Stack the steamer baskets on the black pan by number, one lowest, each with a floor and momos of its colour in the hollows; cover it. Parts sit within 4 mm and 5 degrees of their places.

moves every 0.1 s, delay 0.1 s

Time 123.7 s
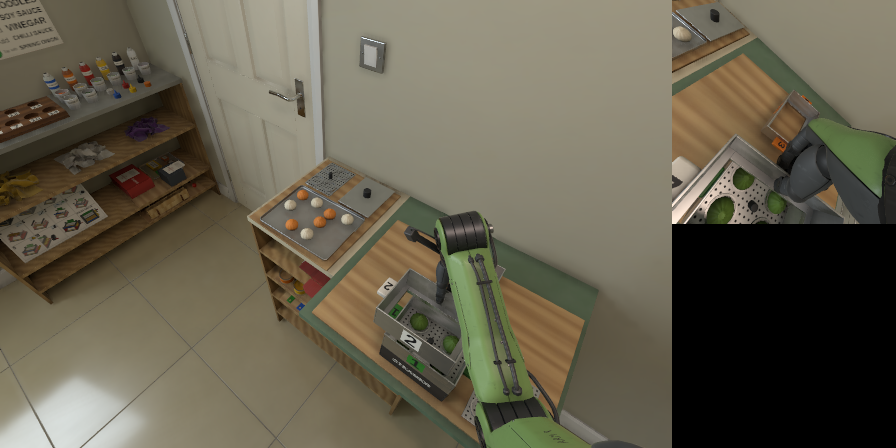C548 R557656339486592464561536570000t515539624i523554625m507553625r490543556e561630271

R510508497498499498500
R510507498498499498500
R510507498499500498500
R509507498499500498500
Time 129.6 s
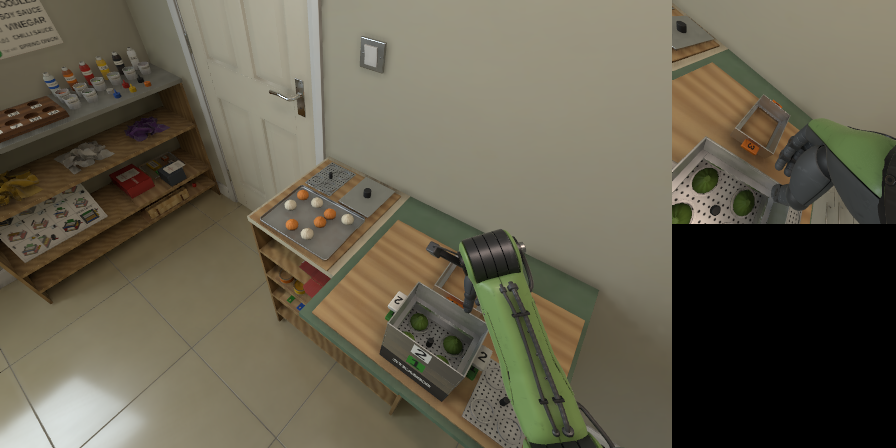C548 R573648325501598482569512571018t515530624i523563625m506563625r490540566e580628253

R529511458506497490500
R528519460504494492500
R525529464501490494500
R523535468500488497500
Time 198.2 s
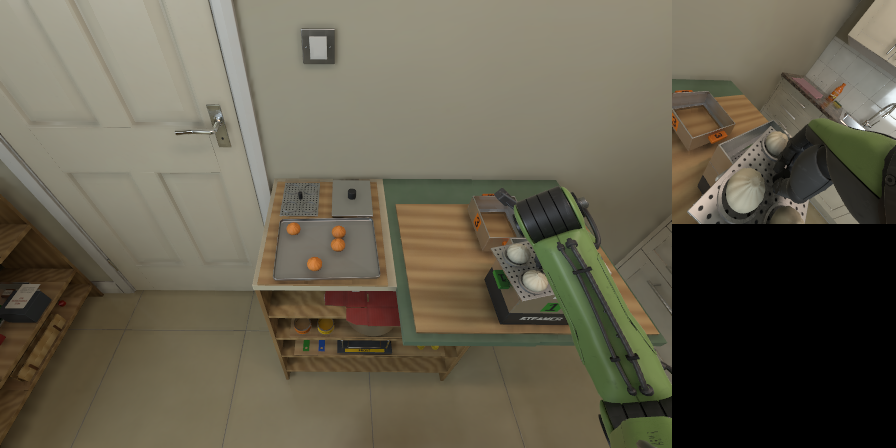C548 R602629343509600503594491532006t515537625i523558625m506557626r490542557e594612268

R500504500
hold
hold
R499500499
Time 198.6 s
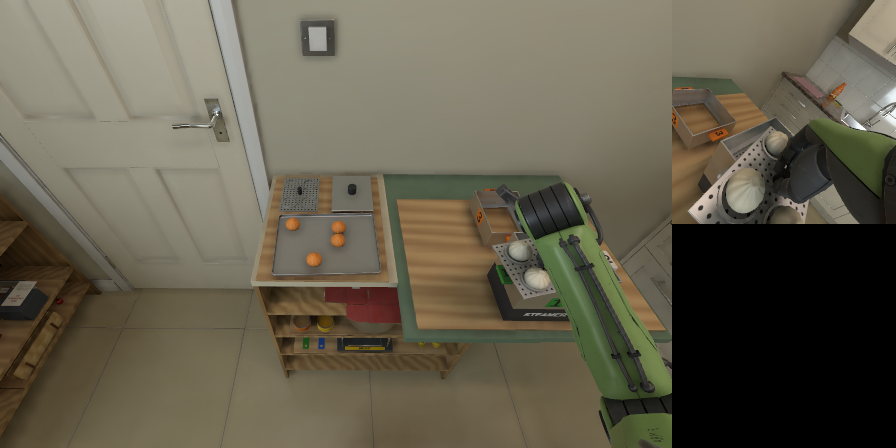C548 R603628343509600503594490532006t515537625i523558625m506557626r490542557e594613269

hold
B501500501
B504500508
B508500515
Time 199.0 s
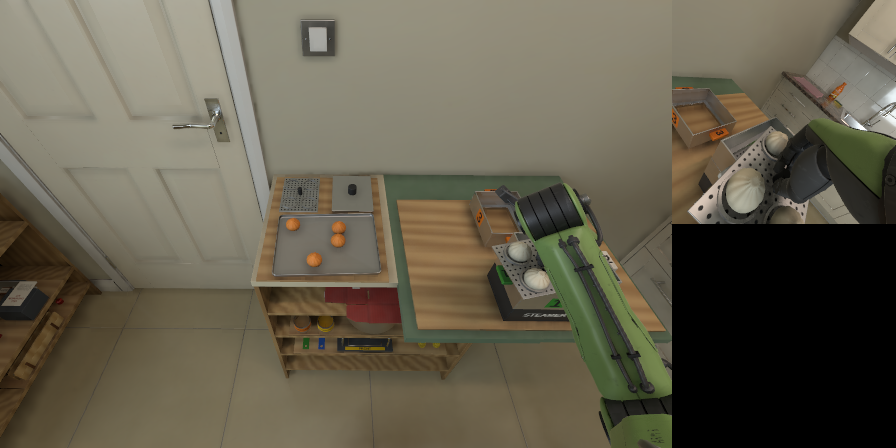C548 R602628344509600503594491532006t515537625i523558625m506557626r490542557e594613269

B507500515
hold
Ri500496499m500496498
hold
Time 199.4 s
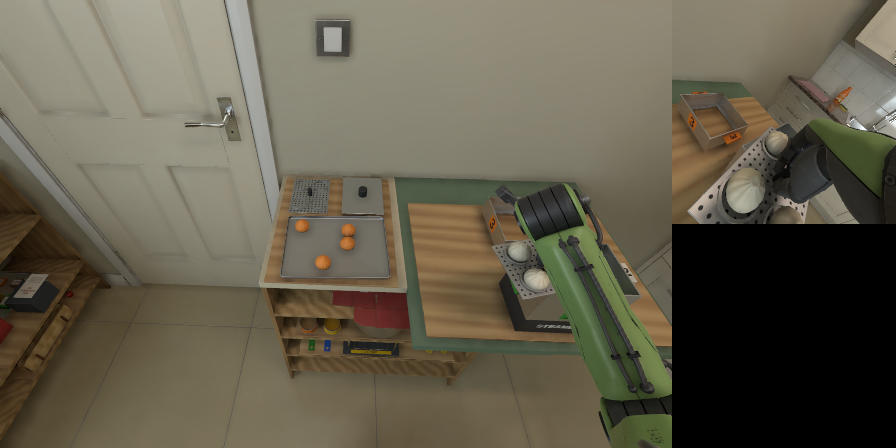C548 R603628343509600502594491532006t515537625i524558625m506557626r490542557e594613268

hold
hold
hold
R503499501500501500500
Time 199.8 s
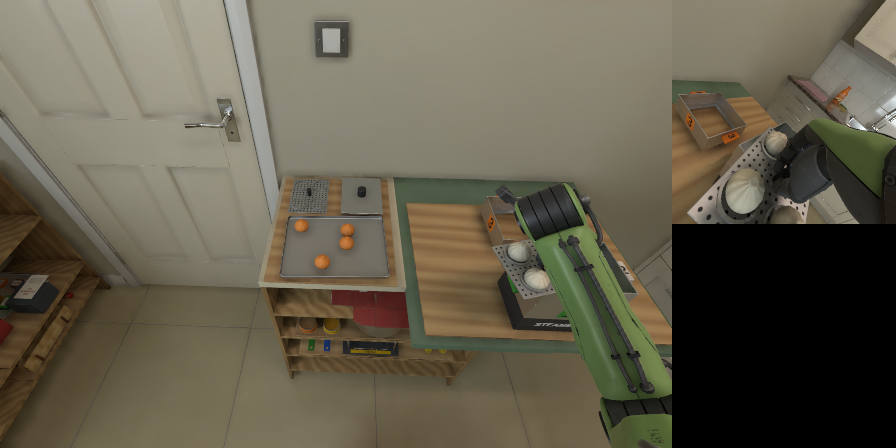C548 R602628343509600502594491532006t515537625i524558625m506557625r490542557e594613269

R509498501500503500500
R517497503501507499500
R525498506501509499500
R533498508501511498500
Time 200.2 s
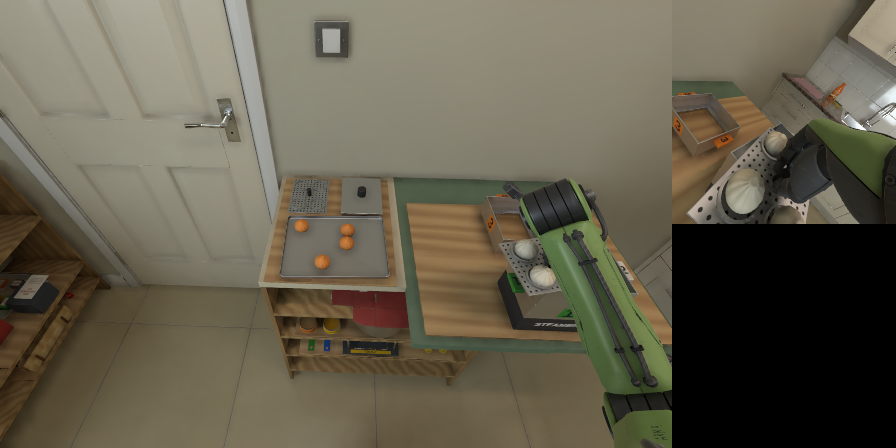C548 R609628345510599502597490524006t515537625i524558625m506557625r490542557e596611271

R538498509502511498500
R535499507502510498500
R528500505501507499500
R517501503
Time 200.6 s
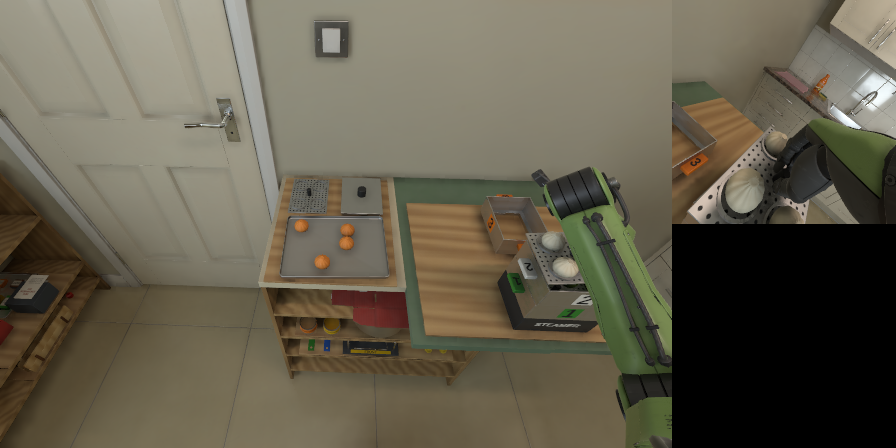C548 R624628348512599502599488510006t515537625i524558625m506557625r490542557e598606274

R508501501501501499500
hold
hold
hold
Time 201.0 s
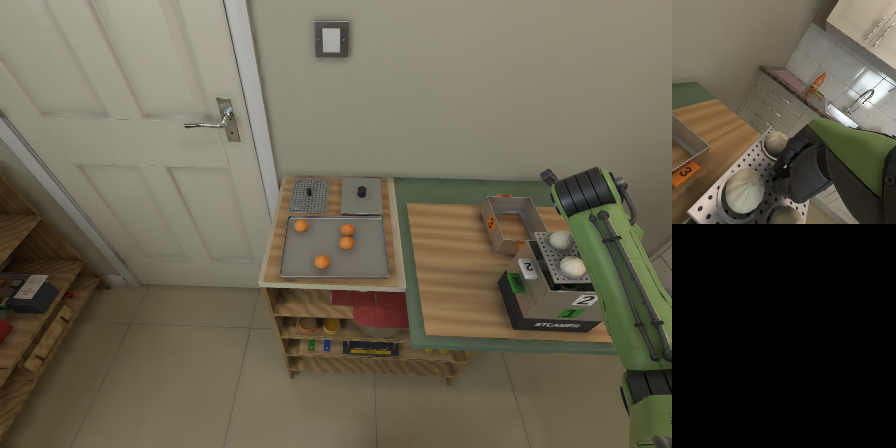C548 R625629349513599503599487509006t515537625i524558625m506557625r490542557e599606273

hold
R500502500
R500505499
R500507499
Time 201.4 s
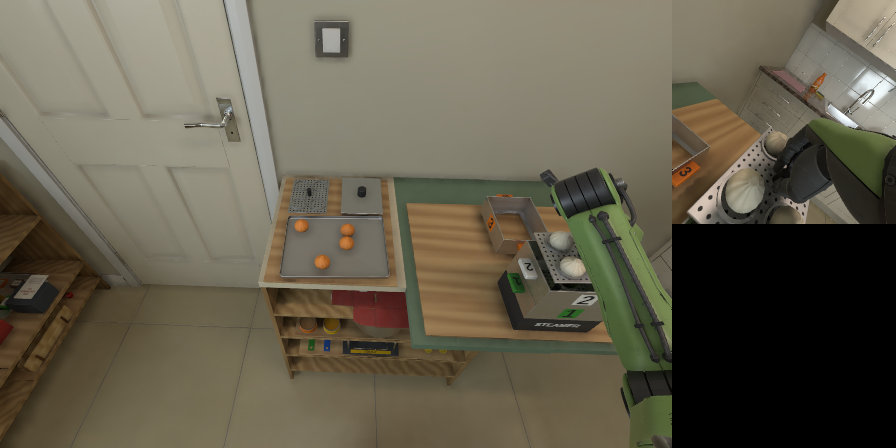C548 R626630348513599503599487509006t515537625i524558625m506557625r490542557e599606273

R500507499
R500505499
R499503499
R498501499
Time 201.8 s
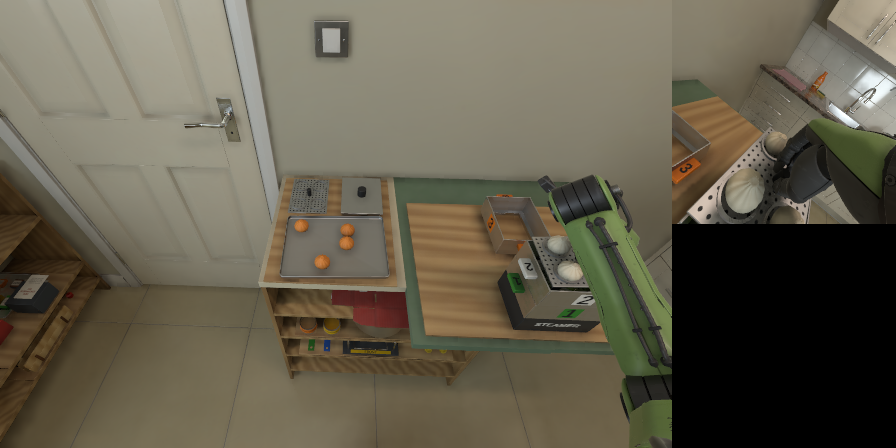C548 R626633348513599503599487509006t515537625i524558625m506557625r490542557e599607272

R497500498
R496499497
R496499497
hold
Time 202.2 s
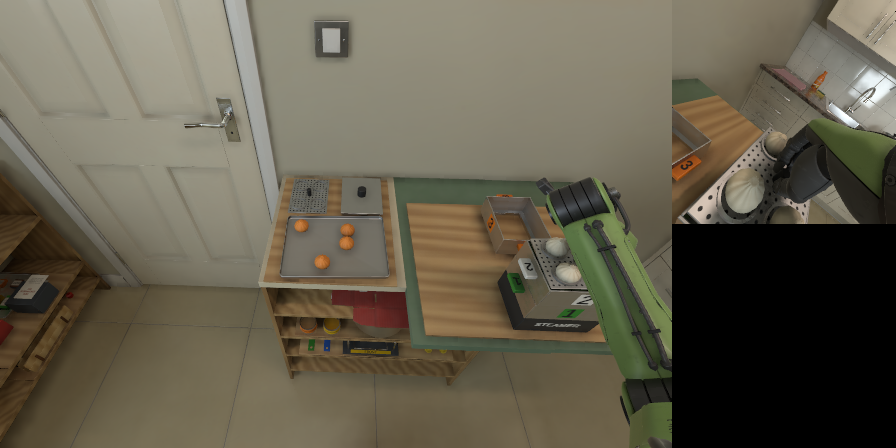C548 R624633347513599503599487509006t515537625i524558625m506557625r490542557e599607271

R499499499
R499504500
R500509500500500501500
R500511500
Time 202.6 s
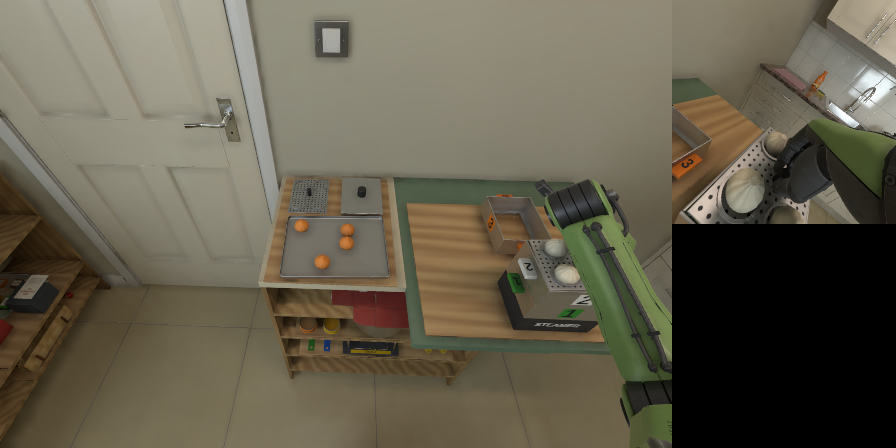C548 R624635347512599503599487509006t515537625i524558625m506557625r490542557e598608271

R500510499
R499506499
R499502500
hold
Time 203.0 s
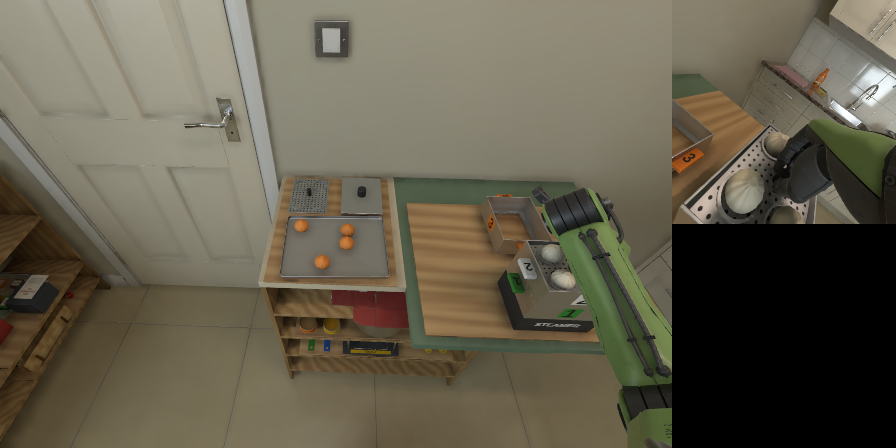C548 R624638347512599503599488509006t515537625i524558625m506557625r490542557e598609270

R499499500500500500500
hold
hold
R500502501498500501500
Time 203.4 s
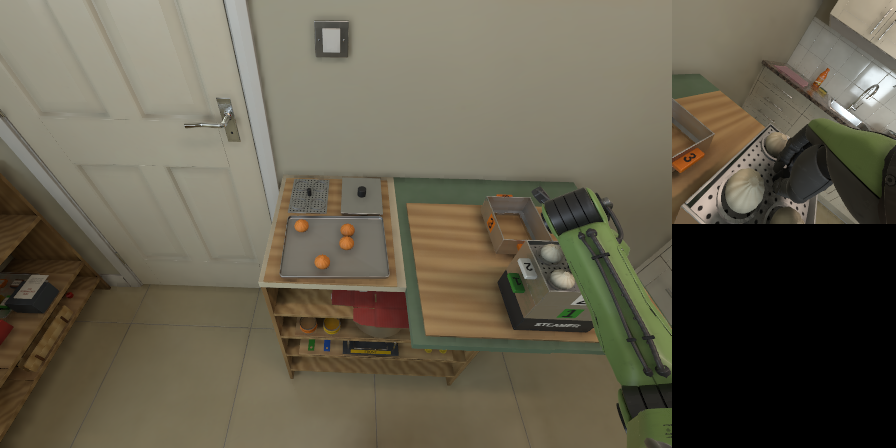C548 R624638347512599503599488509006t515537625i524558625m506557625r490542557e598609270

R501505502497500502500
R501507502497500502500
R501507502497500502500
R501506501497500502500
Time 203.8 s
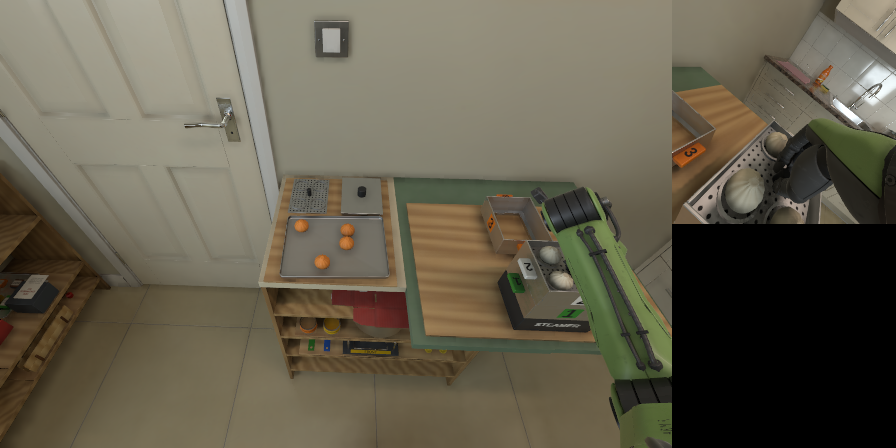C548 R625641348509600499599492510006t515537625i524558625m506557625r490542557e596609272

R500506501498500502500
R500507500
R500507500
R500506500
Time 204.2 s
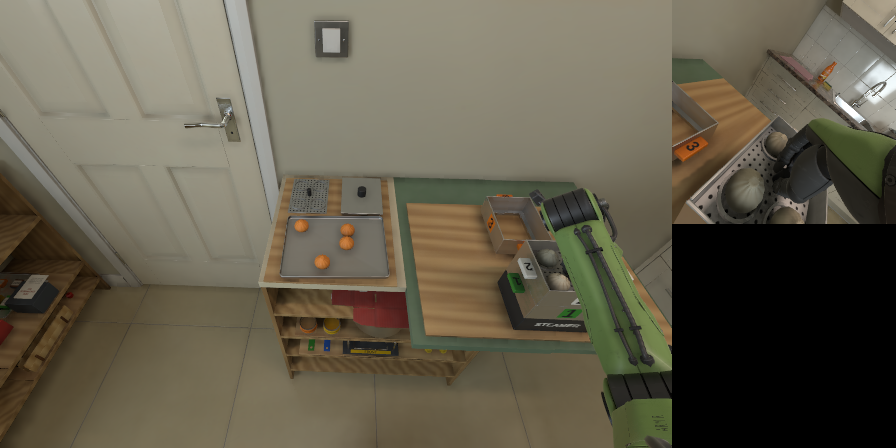C548 R625644348507600497599494510006t515537625i524558625m506557625r490542557e595610273

R500506500500500501500
R499506500
R499505499
R500504499
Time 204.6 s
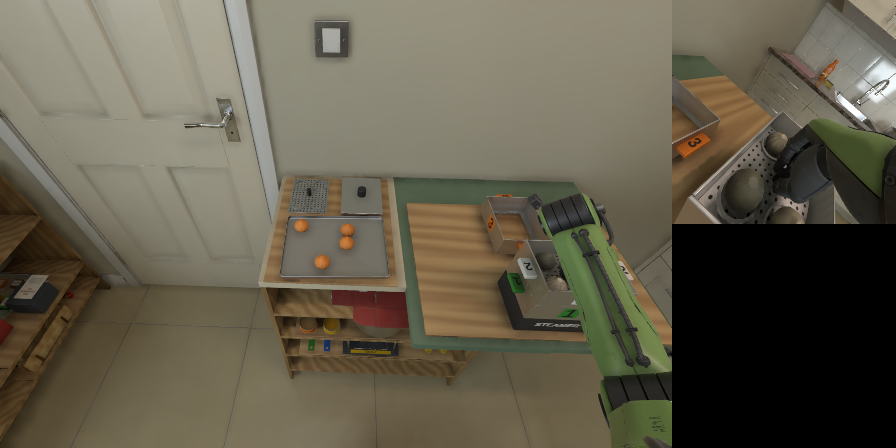C548 R625647348506600497599494510006t515537625i524558625m506557625r490542557e595611273

R500503500
R500502500
hold
hold
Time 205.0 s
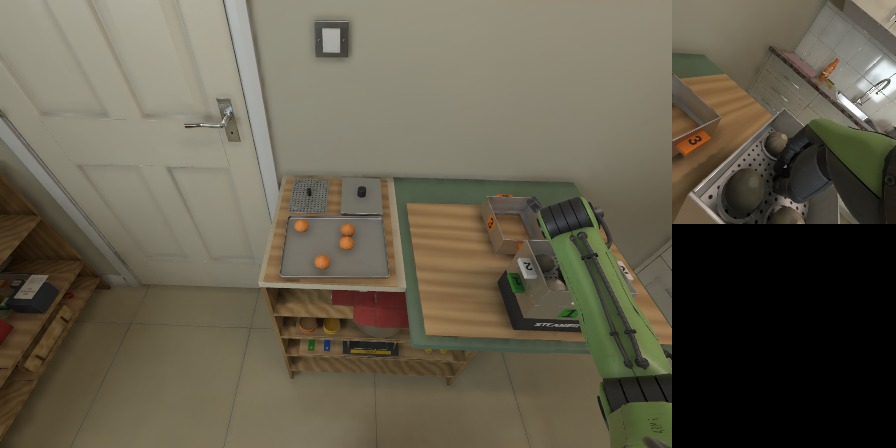C548 R625648348506600497599495510006t515537625i524558625m506557625r490542557e594611272

R499500500
R498499500
hold
hold
hold
hold
hold
R500499500500500500500
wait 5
R500500500t501504499i499498499m500499499
Rt500501500i500499500m500499500
Rt500498500i500502500m500502500
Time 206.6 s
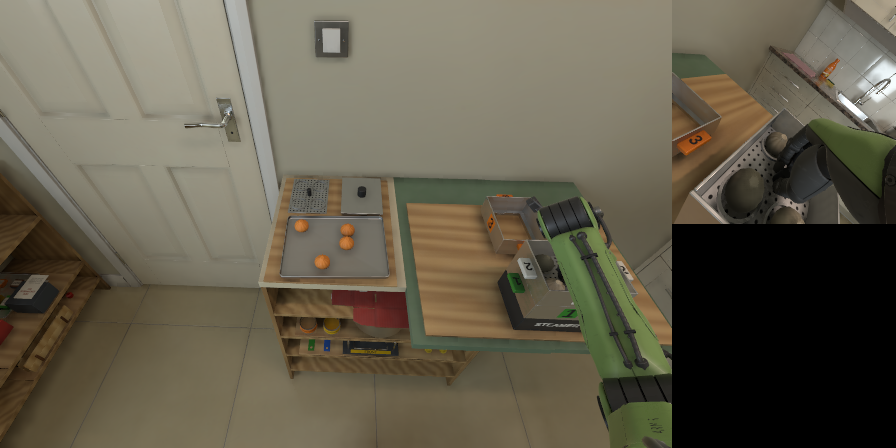C548 R625648348506600497599495510007t515536625i524559625m506558626r490542557e594611273

Rt500497500i500503500m500503500
Rt500496500i500504500m500504500
Rt500495500i500504500m500504500r500499502
Ri500501500m500503500r500499505
Rt500498500r500499505
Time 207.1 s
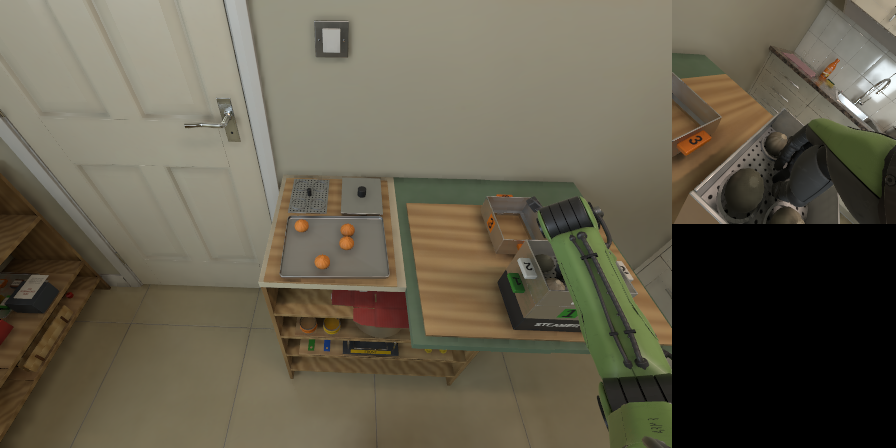C548 R625648348506600497599495510017t515531625i524563625m506562625r490541558e594611273

Rr500499506
hold
R500497500500501500500i499501500r500500503
R500492500500502500500
